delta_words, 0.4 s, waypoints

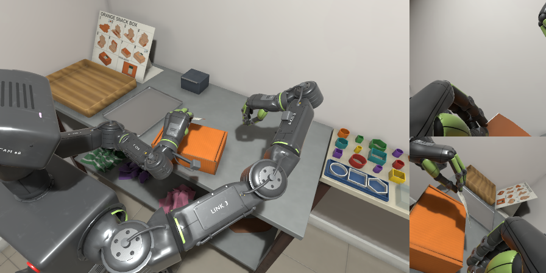R 179 525 610, -22 97 13, -83 -25 49, 0, tips 15 41 123, 21 51 125, 4 49 125, -13 51 122, -27 53 109. L -26 533 620, 25 46 85, -13 89 -44, 0, tips 16 -42 124, 21 -54 125, 5 -52 125, -12 -47 121, -28 -50 110. Base. Camera 1564, 4 70 71, 100 -6 0

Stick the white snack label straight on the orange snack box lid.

R left 1 down 1 tipaway 0t500502500i500498499r500500500l500500500 L left 2 down 34 near 3 cw 1t500489496i499506498m500505497r500500500 B500500500
